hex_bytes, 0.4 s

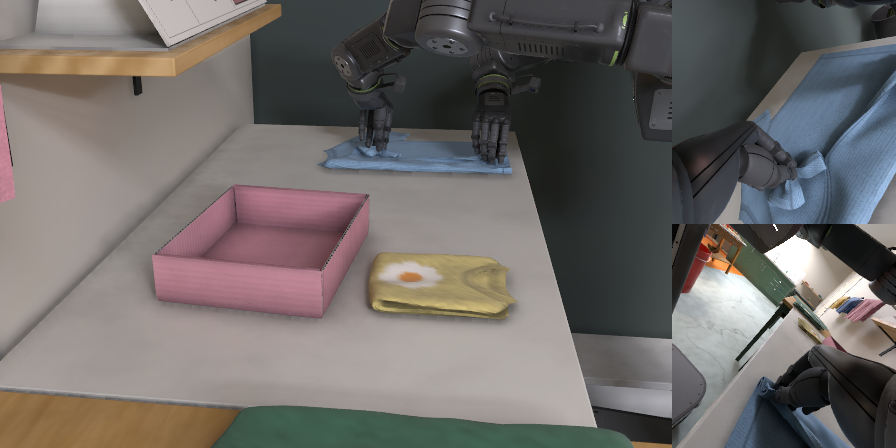R 287 402 1343, -3 98 -21, -16 -21 -96, 0, tips 13 36 105, 18 45 106, 2 42 106, -10 39 103, -23 40 92. L 80 399 1423, -2 100 -5, -39 -6 -92, 0, tips 14 -35 105, 19 -44 106, 3 -38 105, -10 -38 102, -23 -40 92. Base. Camera 429, 0 37 93, 100 1 0

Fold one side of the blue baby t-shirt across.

8047CA8046B57F57F9FFF7B15A593E81999589C7F792B8587F18C38007F38DB80D7F17C382475C7F37FEFFF7BCA3192982A6588A37EF6BE8507F373080C7E872280D800800800
